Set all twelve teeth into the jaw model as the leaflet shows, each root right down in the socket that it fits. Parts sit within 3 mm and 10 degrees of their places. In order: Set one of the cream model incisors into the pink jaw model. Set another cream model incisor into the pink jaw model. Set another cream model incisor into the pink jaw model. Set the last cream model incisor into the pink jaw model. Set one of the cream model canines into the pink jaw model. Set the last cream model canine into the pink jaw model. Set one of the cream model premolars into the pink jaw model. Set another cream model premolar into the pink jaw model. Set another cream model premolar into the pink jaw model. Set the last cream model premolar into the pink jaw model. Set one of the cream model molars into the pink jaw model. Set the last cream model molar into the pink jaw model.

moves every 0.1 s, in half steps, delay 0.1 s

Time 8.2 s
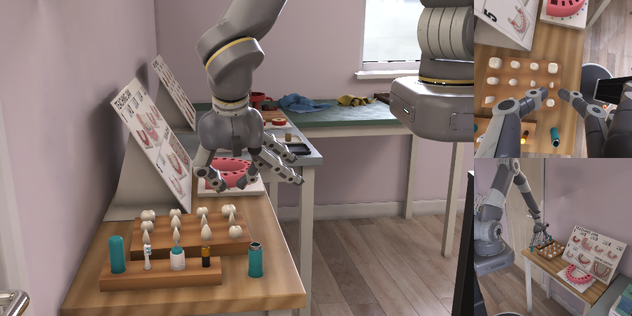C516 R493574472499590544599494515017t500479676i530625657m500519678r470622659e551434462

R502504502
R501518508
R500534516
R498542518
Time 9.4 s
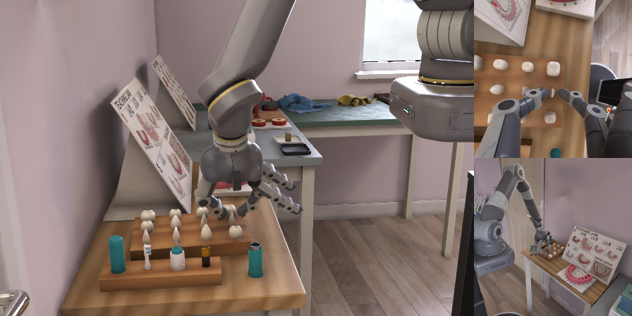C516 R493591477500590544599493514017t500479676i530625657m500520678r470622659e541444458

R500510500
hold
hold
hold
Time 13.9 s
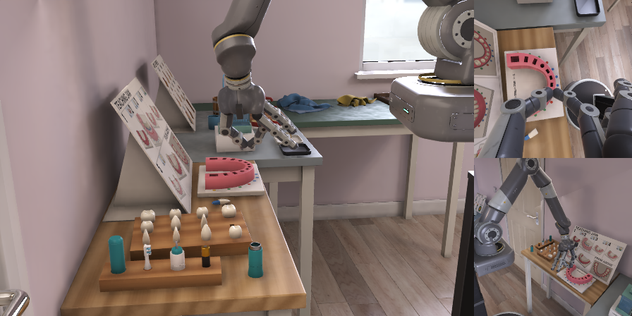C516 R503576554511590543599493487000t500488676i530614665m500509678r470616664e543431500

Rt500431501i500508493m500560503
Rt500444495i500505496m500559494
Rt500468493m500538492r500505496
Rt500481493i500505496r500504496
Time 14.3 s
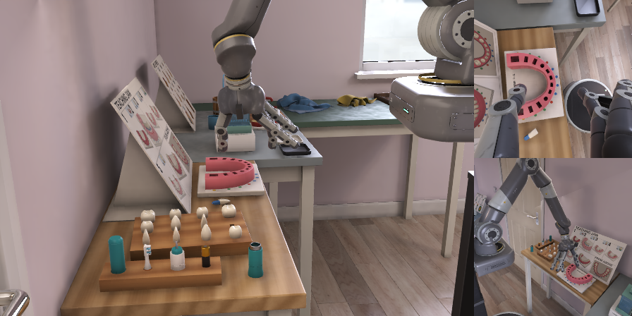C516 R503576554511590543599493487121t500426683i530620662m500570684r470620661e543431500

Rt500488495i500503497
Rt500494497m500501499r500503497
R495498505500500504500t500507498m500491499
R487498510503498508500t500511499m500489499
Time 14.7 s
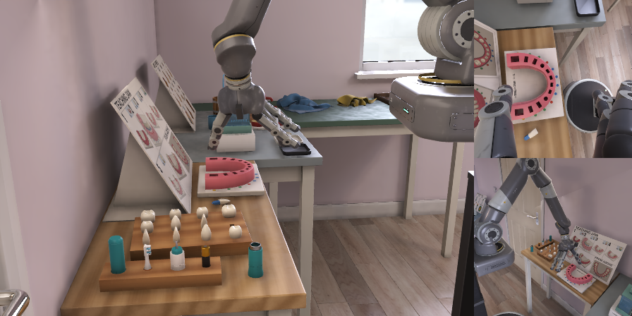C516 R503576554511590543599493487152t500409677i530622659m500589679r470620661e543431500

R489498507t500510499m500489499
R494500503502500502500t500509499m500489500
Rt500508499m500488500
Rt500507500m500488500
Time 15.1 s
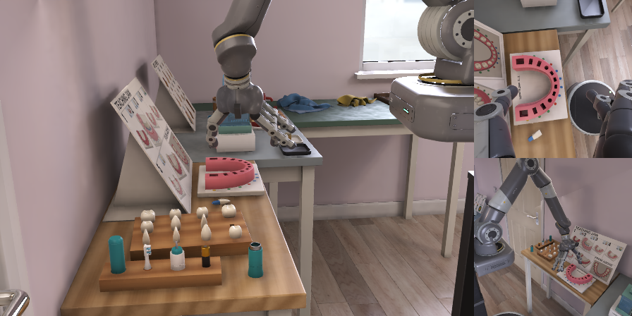C516 R501576555508589544599497488131t500421676i530621660m500575678r470621661e543431499

Rt500506500m500488500
Rt500507500m500488500
Rt500508500m500488500
Rt500509500m500488500
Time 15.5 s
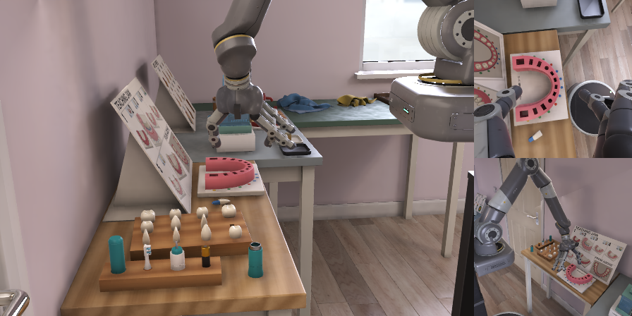C516 R501576555508589545599497488107t500429676i530621660m500560678r470621661e543431499

Rt500509500m500488496
Rt500509500m500488491
Rt500509500m500487485
R497500504502498502500t500510499m500488486
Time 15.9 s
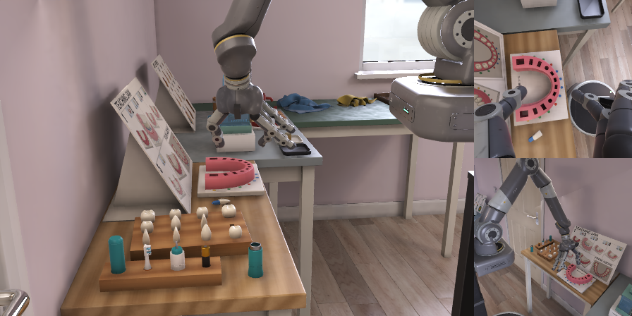C516 R501576555508589545599497488082t500439676i530621660m500544674r470621661e543431499

R493502507504498503500t500510500m500496493
R491504507505498505500t500511495m500497496e496504497
R487504508505498507500t500512489m500497499e496504498
R485506510505498507500t500512485m500497499e493506495
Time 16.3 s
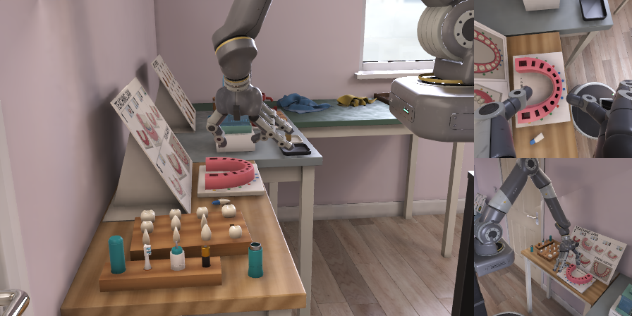C516 R500576556505588547599500489060t500450675i530621660m500534661r470621661e542432498

R481508508505496509500t500513486e491508491
R479508507505494511500t500507497i500503497m500496499r500503497e489508489
R478510505505494511500t500505502i500500499m500487495r500501499e489510489
R478512501503494512500t500497501i500504497m500501500r500504496e488512487
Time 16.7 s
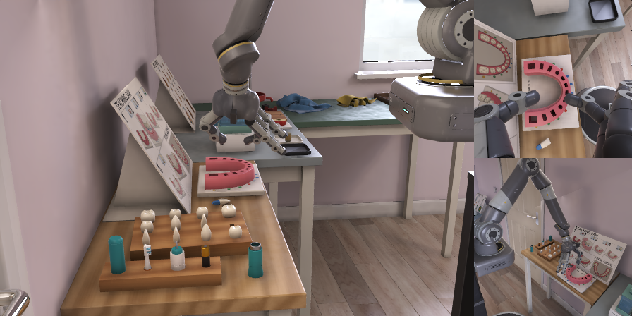C516 R495578558498586550599507492041t500466660i530621660m500530660r470621661e541433497

R475514497503494512500t500499496m500504501e488512485
R475516493501494512500t500500496e486514486
R478520489497492510500t500502498e486514484
R480522484495492511500t500502500i500501499m500492498r500504497e486514482
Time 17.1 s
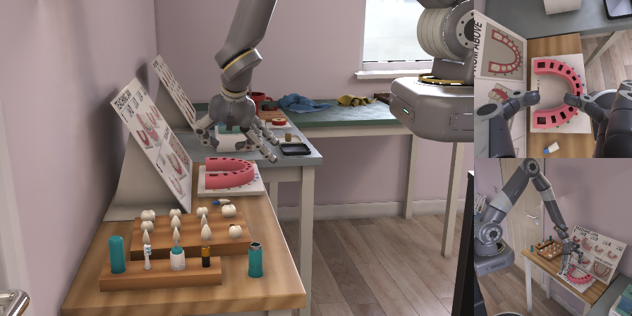C516 R490581558488585552599516496041t500466659i530622659m500530660r470619662e538436495

R483524480493492509500t500509496i500497503m500484494r500499500e486516482
R489526475493492507500t500501500i500503497m500502501r500505496e486516482
R488518467487494508500t500499500i500503497e494506481
R487504461481494508500e506496483
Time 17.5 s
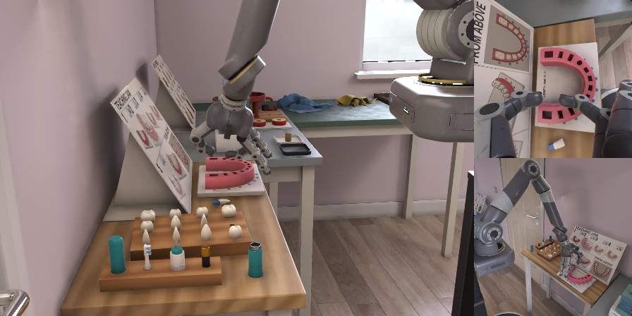C516 R486587553480586547598522502026t500471656i530621660m500520657r470620661e534439491

R493494457477494507500e516488486
R503492455474496503500e517486488
R511494454474498499500e515486490
R521496455475500495500e515486490
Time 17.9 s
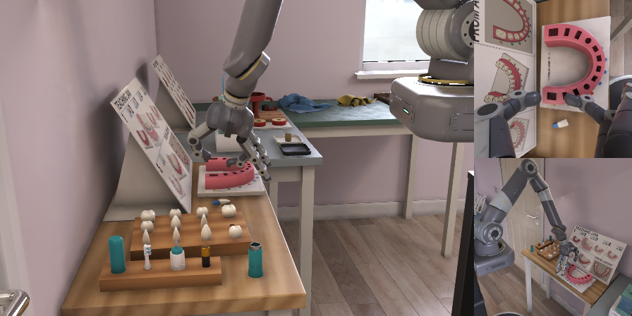C516 R484587544474591531596527501039t500468658i530624657m500530660r470624657e537438487

R531494458477502493500e515488490
R538494463478502489500e515488492
R540492467480502486500e513490492
R545492470482504484500e511492491
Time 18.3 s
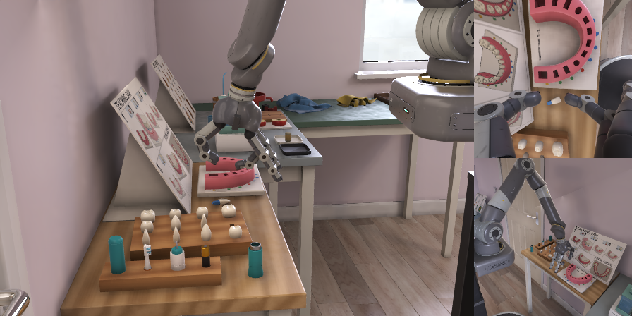C516 R491585534480597515598521496040t500468658i530624657m500530660r470624657e540435485

R547492474486506484500e511492493
R546492480488506483500e509494495
R542490485490504483500e507494495
R539492487492504485500e507496493
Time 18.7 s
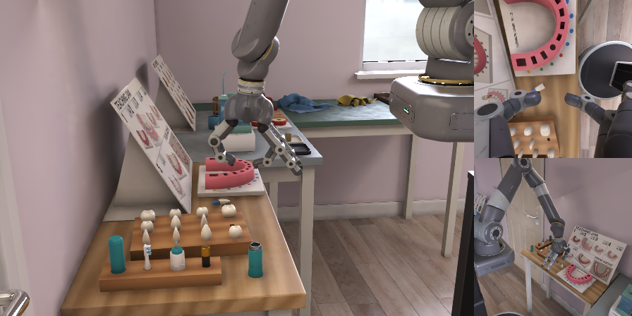C516 R501584528491600505599509490040t500468658i530624657m500530660r470625657e543432484

R535492492494504487500e505498495
R532492494497504488500e503498496
R524494495497502490500e502498498
R516496496497502492500
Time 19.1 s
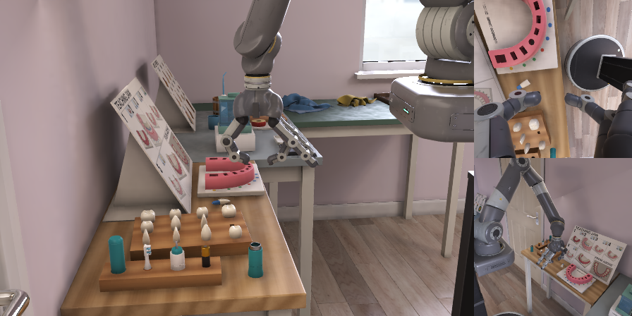C516 R510582526501600501599499487040t500468658i530624657m500530660r470625657e545431482

R508498499
hold
hold
hold
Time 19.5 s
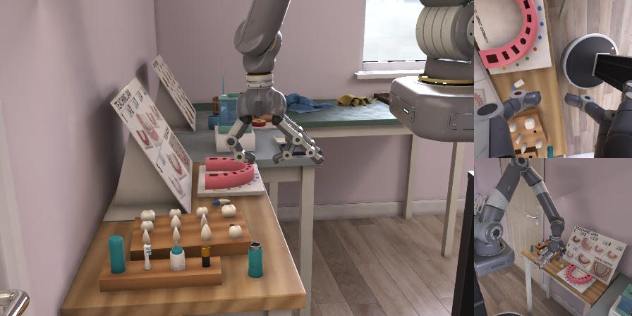C516 R512581525505600499599495486040t500468658i530624657m500530660r470625657e545431482

R490500501496500500500
R476500501492500501500
R452500502486500502500
R434502502480500504500
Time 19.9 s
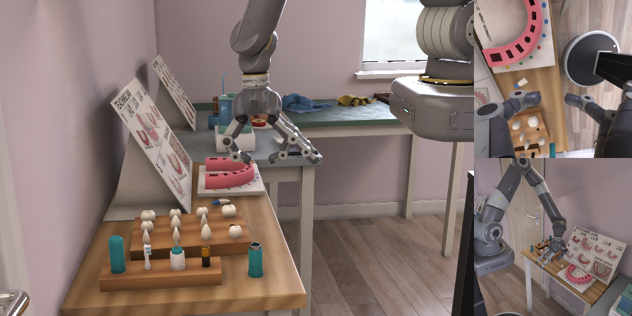C516 R508581525504600495599495486040t500468658i530624657m500530660r470625657e544432484

R426506501476500505500
R428506501476502505500
R444504501480502504500
R466502500486500504500
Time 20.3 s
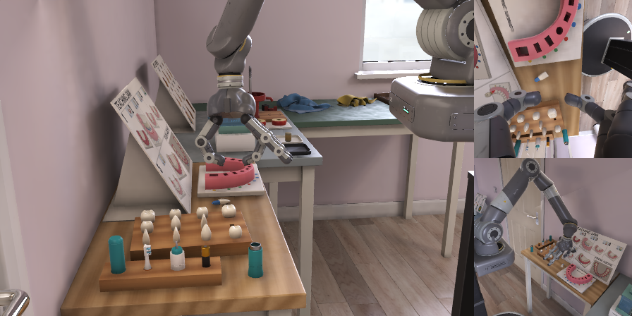C516 R493582525502598480599495486040t500468658i530624657m500530660r470625657e536437493

R486500500
hold
R500500500
hold
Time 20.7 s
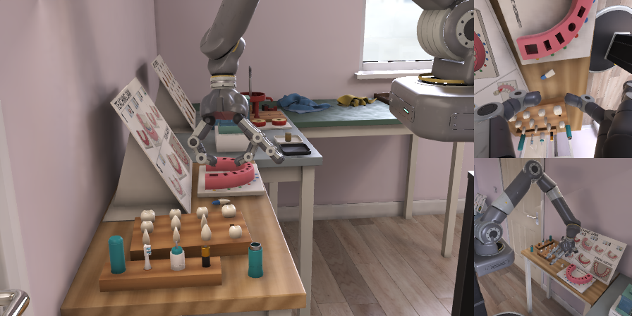C516 R490582525501597475599496487040t500468658i530624657m500530660r470625657e534440496

R500502500
R500512500
R500524502
R500538502
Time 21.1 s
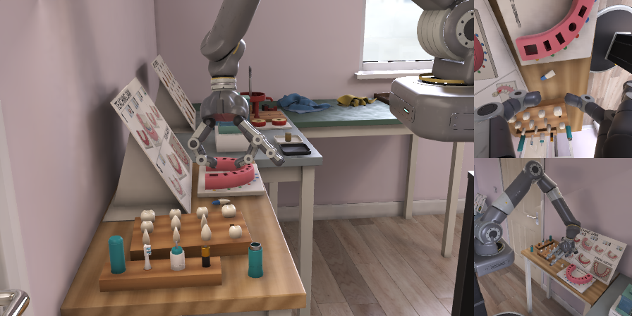C516 R490584525501597475599496487040t500468658i530624657m500530660r470625657e533440497

R500550502
R500554500
R500552500
R502544500
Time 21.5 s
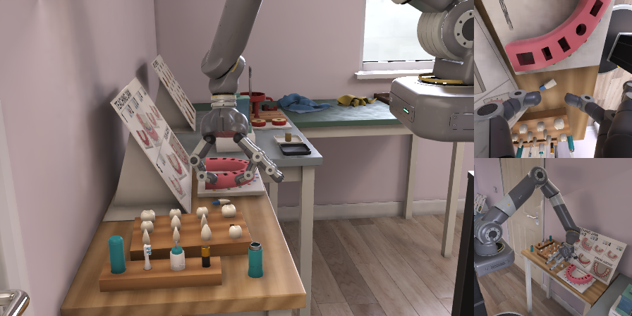C516 R490595525501597475599496487040t500468658i530624657m500530660r470625657e528447499

R502536500
R500526500
R500520500
R500512500
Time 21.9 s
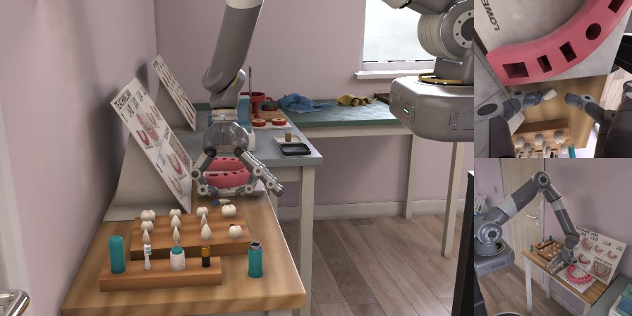C516 R490602525501597475599496487040t500468658i530624657m500530660r470625657e524452501

R500508498
R498504496
R495500493
R495500489
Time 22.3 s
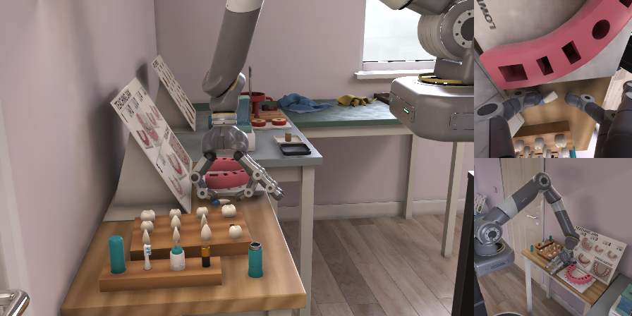C516 R489604524500597475599496487040t500468658i530624657m500530660r470625657e523454501

R497500488
R499500488
R499500488
R500500486
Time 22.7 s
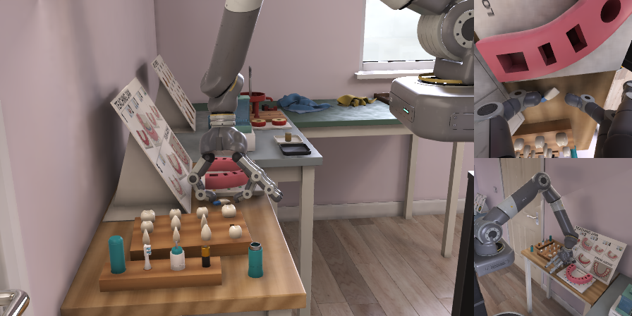C516 R489604522500597475599496487040t500468658i530624657m500530660r470625657e523453499

R502500486
R503498488
R505498489
R507500489
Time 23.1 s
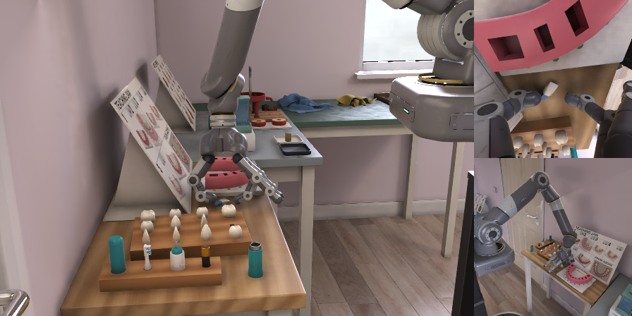C516 R489604519500597476599496487040t500468658i530624657m500530660r470625657e523453498

R505500491
R498500496
R491500505
R490500515
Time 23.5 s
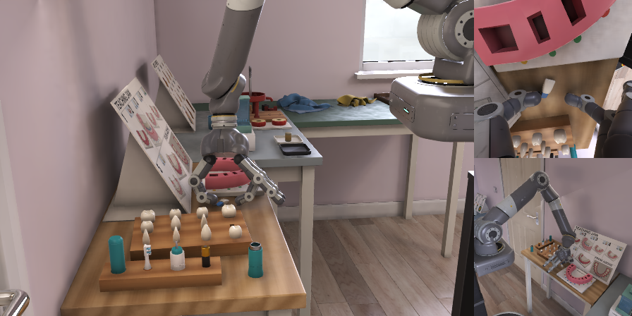C516 R489604518500597475599496487040t500468658i530624657m500530660r470625657e524452497

R493500523
R497500525
R499500522
R500500514
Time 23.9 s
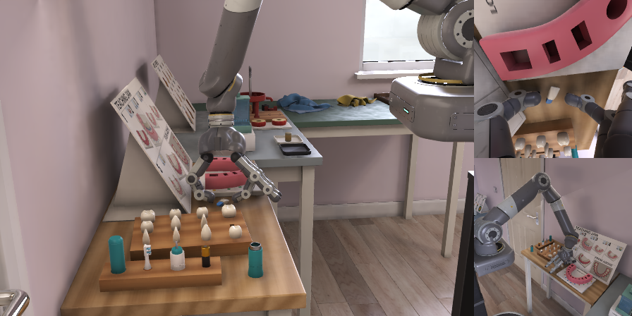C516 R488604522501597475599496487040t500468658i530624657m500530660r470625657e523454499

R499500508
hold
hold
hold
R502498498502510500500t500507500m500495500
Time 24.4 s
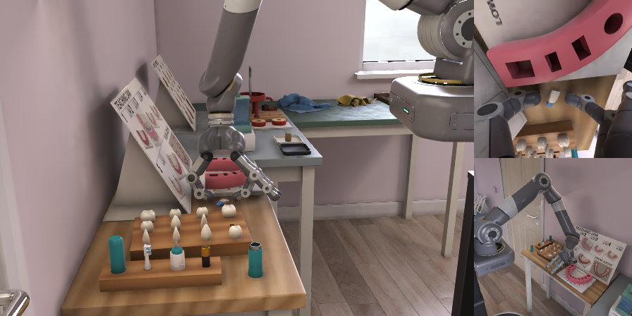C516 R488604524501597475599496487040t500468658i530624657m500530660r470625657e523454500

R502498498506520499500
R503500496508526499500m500495500
R501500494508528499500t500501500m500497499r500499500
R502500496508528497500t500505498i500495504m500490496r500496504
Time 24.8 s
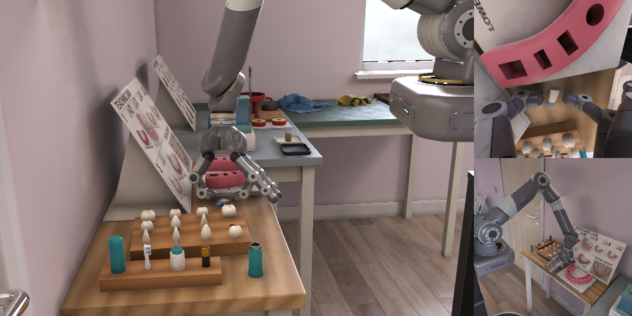C516 R488604523498598479596496474029t500473658i530624657m500526660r470625657e523453498

R502500498506526497500t500498500i500501500m500497499r500501500
R502502498504518500500t500504498i500496503m500491497r500497503
R502502498504510500500t500499501i500503498m500504502r500502498
R500502500
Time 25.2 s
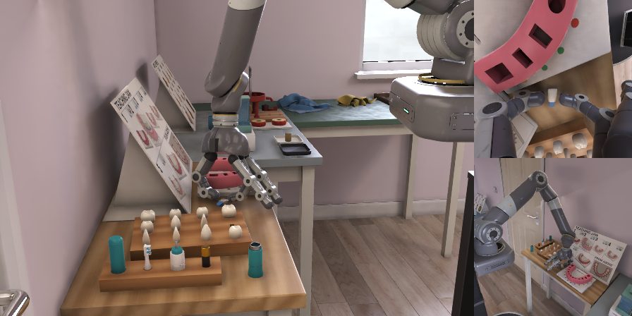C516 R488604523496599484590497456022t500475657i530622659m500520658r470623658e524452494

hold
Rr500504496
hold
Rt500505500m500496500r500503497
